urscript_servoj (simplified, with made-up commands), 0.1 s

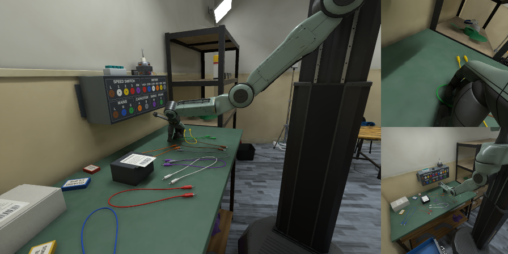R joints 67 38 46 -39 -75 103, 233 -679 801, 9 -22 -97, -93 -37 0, 12, tips 22 35 129, 23 78 131, 8 53 89, -14 48 79. Torso joints 677. Base. Camera 868 90 1173, -69 -67 -28, -69 73 -3
servoj([1.1706, 0.6594, 0.8033, -0.6750, -1.3068, 1.8027])
rq_move(229)
set_thumb([0.022, 0.035, 0.129])
set_index([0.023, 0.078, 0.131])
set_middle([0.008, 0.053, 0.089])
set_ring([-0.014, 0.048, 0.079])
set_torso([0.677])
set_base([0.000, 0.000, 0.0000])

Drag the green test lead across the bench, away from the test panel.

servoj([1.1708, 0.6629, 0.7838, -0.6780, -1.2935, 1.8133])
set_ring([-0.014, 0.049, 0.079])
set_base([0.000, 0.000, -0.0002])
